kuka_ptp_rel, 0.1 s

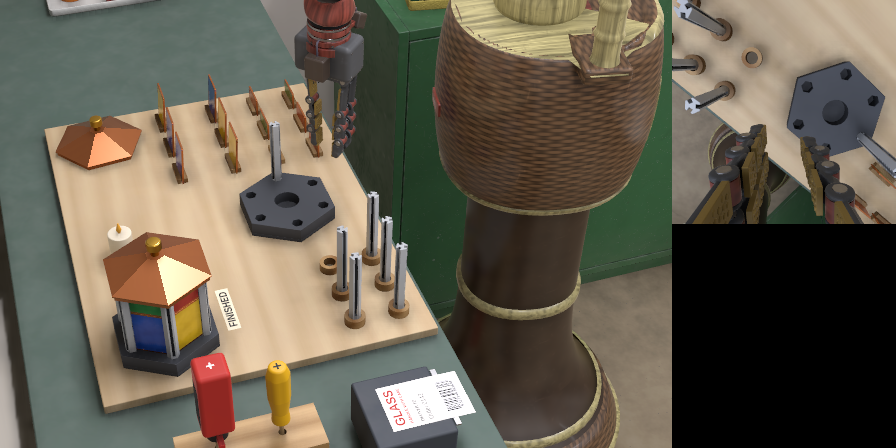R joints -35 8 34 104 -1 34 -20, 425 276 1107, 0 -1 -100, 83 -56 1, 30. Torso joints 414. Base. Camera 564 1667 2111, -8 -76 -65, -99 11 0

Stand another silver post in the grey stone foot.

PTP_REL {A1 -2.46, A2 0.64, A3 0.25, A4 -0.37, A5 -0.11, A6 -0.49, A7 4.78}
